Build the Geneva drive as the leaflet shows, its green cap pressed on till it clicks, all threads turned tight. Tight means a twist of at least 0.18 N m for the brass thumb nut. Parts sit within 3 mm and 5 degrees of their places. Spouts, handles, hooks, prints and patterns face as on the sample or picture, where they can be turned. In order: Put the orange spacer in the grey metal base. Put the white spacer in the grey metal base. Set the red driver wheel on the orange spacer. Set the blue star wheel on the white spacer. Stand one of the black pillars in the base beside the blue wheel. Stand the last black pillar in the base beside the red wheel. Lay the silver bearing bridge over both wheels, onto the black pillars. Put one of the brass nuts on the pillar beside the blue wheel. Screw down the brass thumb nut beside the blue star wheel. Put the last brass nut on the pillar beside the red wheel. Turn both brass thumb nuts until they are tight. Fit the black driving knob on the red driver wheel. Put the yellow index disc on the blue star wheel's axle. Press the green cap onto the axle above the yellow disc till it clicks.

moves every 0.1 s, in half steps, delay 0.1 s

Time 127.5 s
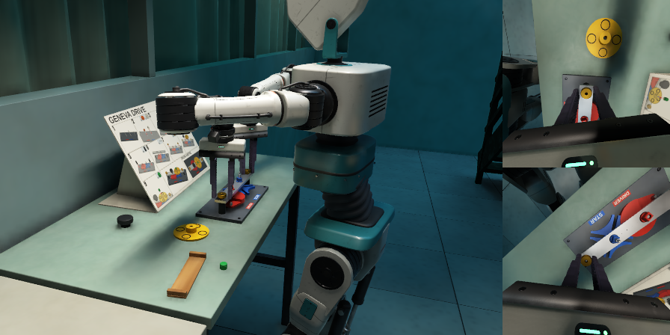C518 R504620603500600500411500455024e546544665 L487620545500600500400500506036e468543473

R500500500500556500500 L500500500500412500500
R500500500500564500500e498502501 L500500500500394500500e500498500
R500500500500562500500 L500500500500390500500
R500500500500554500500 L500500500500390500500
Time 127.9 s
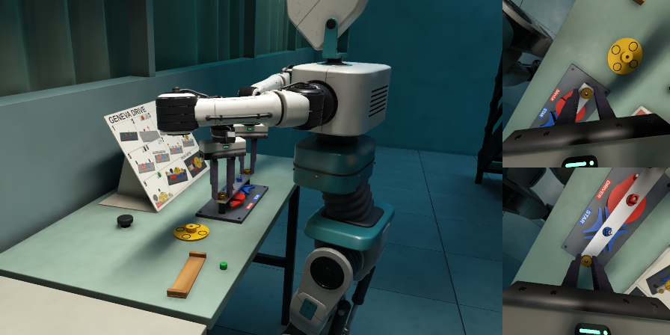C518 R504620603500600500401500487025e546544665 L487620545500600500416500445036e468544473

R500500500500542500500 L500500500500388500500
R500500500500526500500 L500500500500388500500e498500501
L500500500500390500500
L500500500500390500500
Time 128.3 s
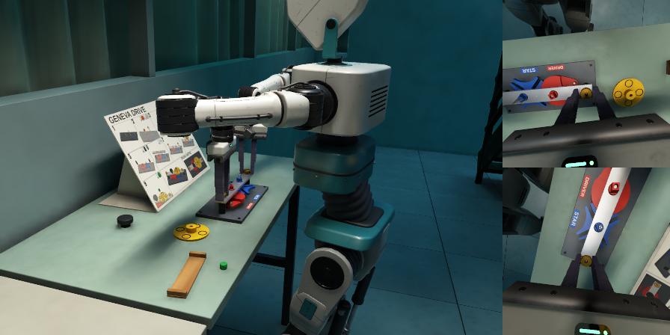C518 R504620603500600500400500510025e546544665 L487620545500600500486500401036e468544473

L500500500500390500500
L500500500500390500500e498498501
L500500500500390500500
L500500500500390500500
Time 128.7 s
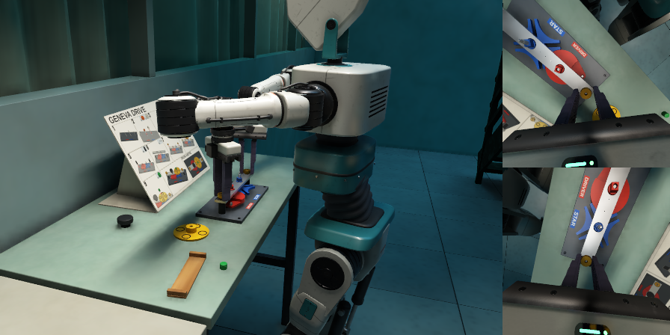C518 R504620603500600500401500510025e546544665 L487620545500600500564500424036e468545472

L500500500499388498500
L500500500500388500500
L500500500500390500500e500500500
L500500500500390500500
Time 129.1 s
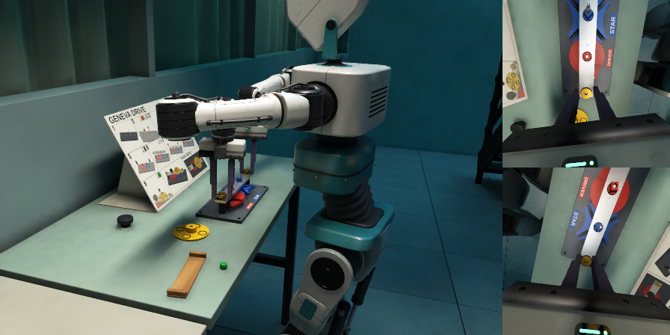C518 R504620603500600500401500511025e546545665 L487620545500600500600500508036e468546472

L500500500500390500500
L500500500500390500500e499498498
L500500500500388500500
L501500502502388499500
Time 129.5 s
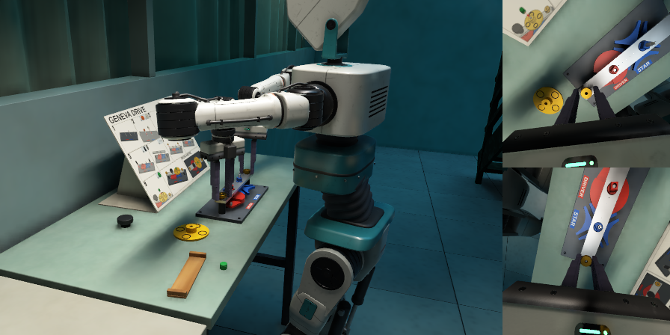C518 R504620603500600500401500511025e546544665 L487620545499600500560500580036e468546472

L500500500502390499500
L500500500499390498500
L500500500499390498500e498496501
L500500500500390500500
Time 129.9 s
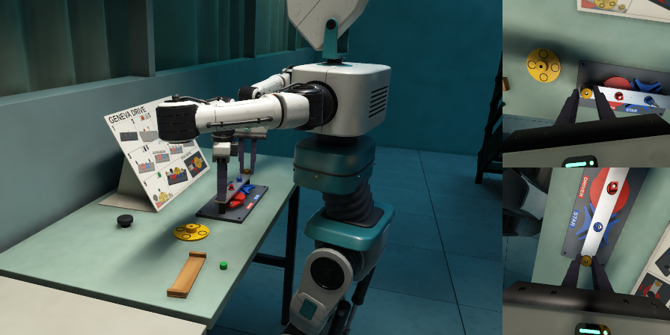C518 R504620603500600500401500511025e546544665 L487620545500600500490500599036e468548472

R501500502 L500498500501392502464
L500500500500404500500
L501500502500422500500
L501500502500454500500
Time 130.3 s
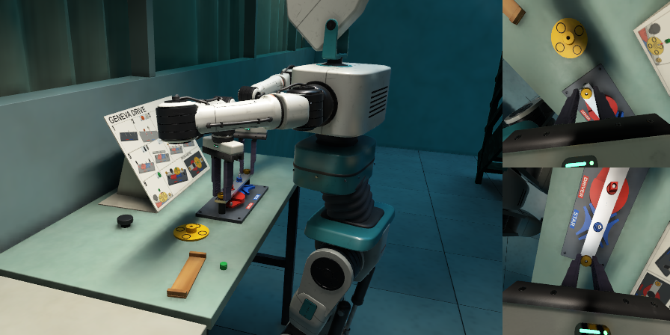C518 R504620603500600500401500512025e546545665 L487620545500600500424500565036e468548472

hold
hold
hold
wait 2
L502500499500546500500
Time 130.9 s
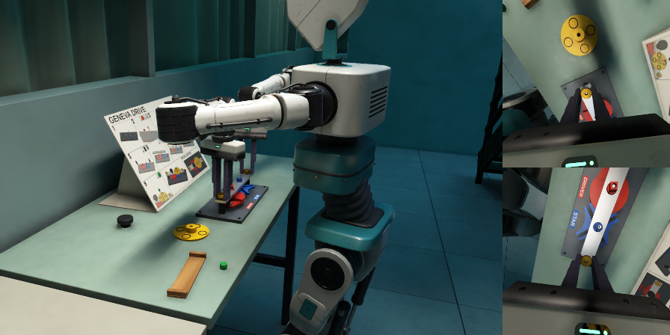C518 R504620603500600500401500512025e546545665 L487620545500600500416500554025e468548473

L502500499500592500500e501494497
L502500499500606500500
L502500499500606500500
L502500499500608500500
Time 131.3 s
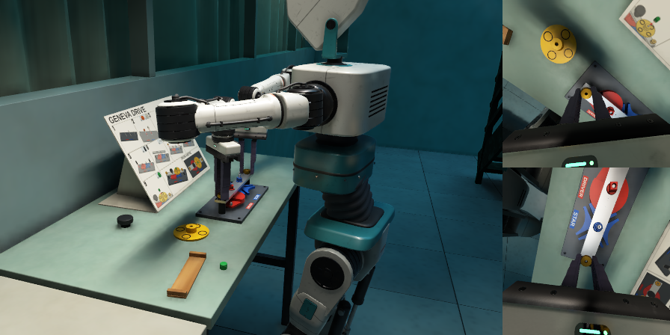C518 R504620603500600499401500512025e546544665 L487620545500600500466500594025e468548472

L502500499500608500500e500490500
L502500499500608500500
L502500499500608500500
L502500499500608500500
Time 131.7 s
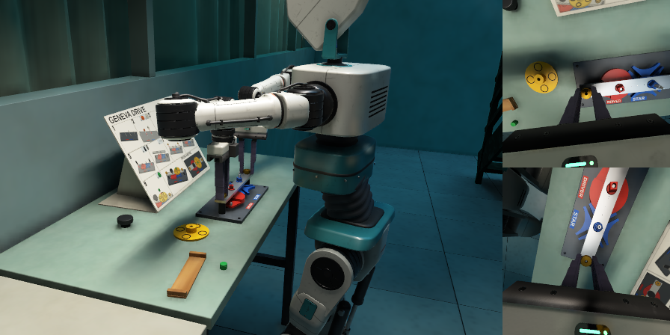C518 R504620603500600499401500512025e546545665 L487620545500600500546500589025e468546472

L502500499500608500500
L502500499500608500500e500494500
L502500499500608500500
L502500499500608500500
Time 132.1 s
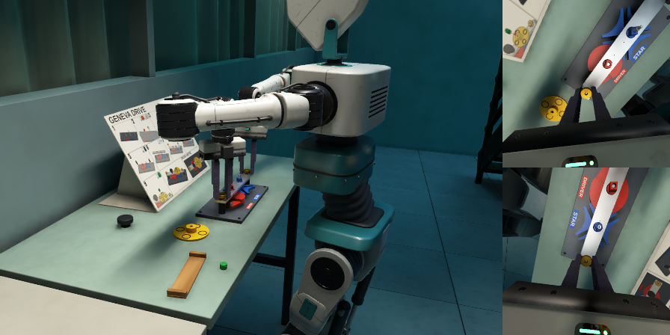C518 R504620603500600499401500512025e546545665 L487620545500600500593500536025e468546472

L502500499500608500500
L502500499500608500500e499494503
L502500499500608500500
L502500499500608500500
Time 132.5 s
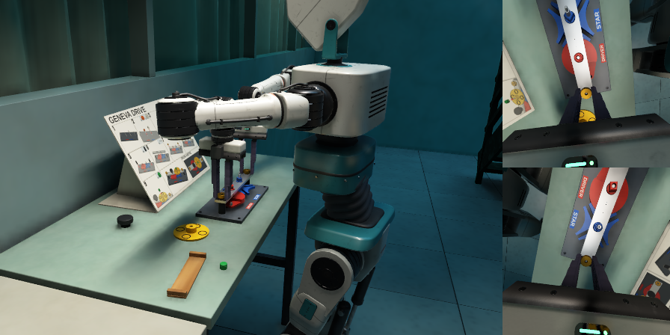C518 R504620603500600499401500512025e546545665 L487620545501600500590500456025e468545472

L502500499500608500500
L502500499500608500500e498494501
L502500499500608500500
L500500500500608500500
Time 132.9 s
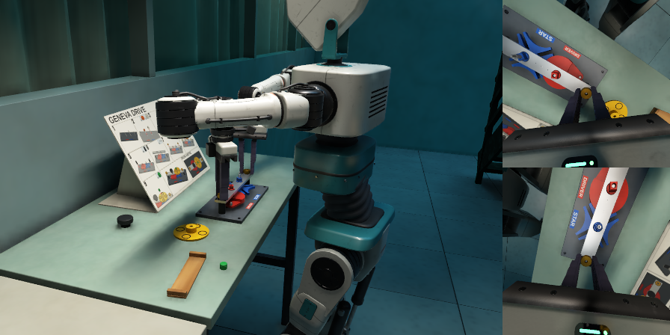C518 R504620603500600499401500512025e546545665 L487620545501600500518500402025e468545473

L500500500500610500500
L500500500501610502500e500494500
L500500500501608502500
L500502500500608500500
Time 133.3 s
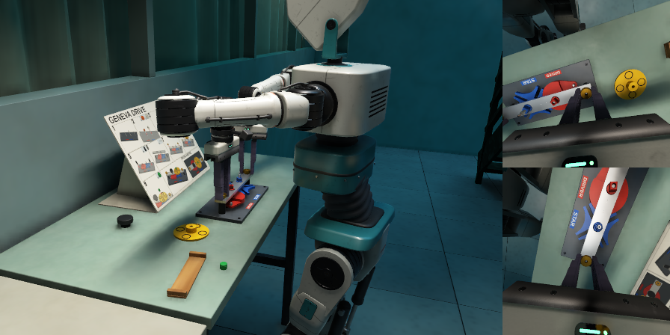C518 R504620603500600499401500512025e546544665 L487620545500600500448500414025e468544473

L500502500500606500500
L500502500500582500500
R500500500500500500500 L500500500500480500500
hold
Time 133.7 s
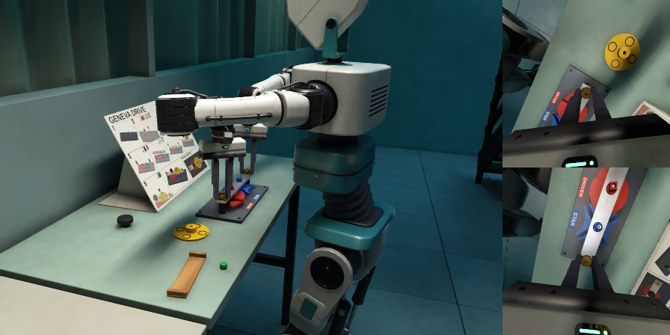C518 R504620603500600499401500512025e546544665 L487621545500600500405500467026e468544473

hold
hold
hold
R500500500500500500512
hold
